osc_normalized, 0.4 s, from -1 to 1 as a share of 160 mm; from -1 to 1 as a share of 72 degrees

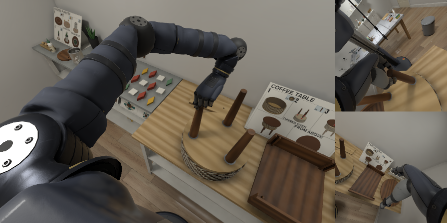R 441 -304 1451, 0 0 -100, 100 0 0, 96, tips 15 -12 123, 21 106 124, 4 106 125, -13 107 122, -28 104 102. L 511 188 1171, 0 0 -100, 99 -15 0, 12, tips 14 -28 124, 15 -65 126, 7 -45 63, -10 -43 56, -22 -42 51. Base. Head 37 52. Camera 109 45 1642, 50 37 -78, 60 -80 0

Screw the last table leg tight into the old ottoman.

[0.000, 0.000, 0.000, 0.000, 0.000, 0.000, -1.00, 0.000, 0.000, 0.000, 0.000, 0.000, 0.000, 0.000, 0.000, 0.000, 0.000, 0.000, 0.000, 0.000, 0.000, 0.000, 0.003, 0.002, -0.003, 0.002, 0.000, 0.368, 0.60, -0.004, 0.039, 0.001, -0.001, -0.051, -0.003, 0.000, 0.006, 0.019, 0.003, 0.003, 0.014, -0.004, 0.002, 0.006, 0.000, 0.000, 0.000, 0.000, 0.000]
